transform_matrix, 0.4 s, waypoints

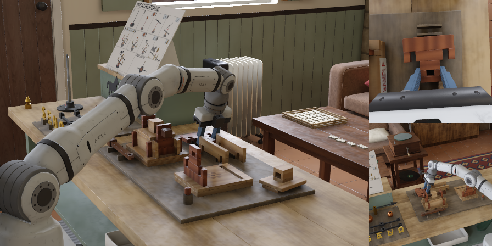R 731 404 32, -2 34 -94, 100 5 0, 43. Camera -200 -1223 646, 44 85 -29, 89 -46 0
matrix: -0.046 0.999 -0.015 0.731 0.939 0.049 0.340 0.404 0.340 0.001 -0.940 0.032; gripper: 0.043

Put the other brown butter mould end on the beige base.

matrix: 0.021 0.999 -0.033 0.727 0.937 -0.008 0.350 0.400 0.350 -0.038 -0.936 0.072; gripper: 0.034
